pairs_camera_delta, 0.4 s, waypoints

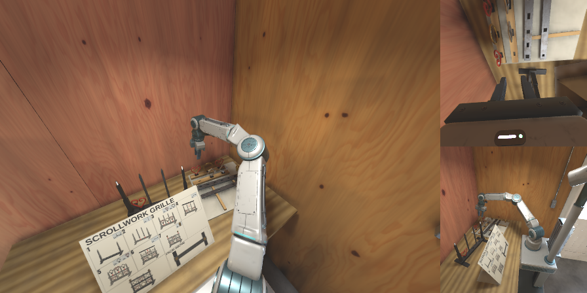R -137 53 888, -13 79 60, 41 59 -69, 31. Base. Camera 790, 0 -84 -54

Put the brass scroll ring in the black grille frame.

position x=+51 y=+38 z=+156 rotation rx=+0.0 ry=-0.9 rz=-1.0 | base forward=+0 left=+0 turn_left=+0.0
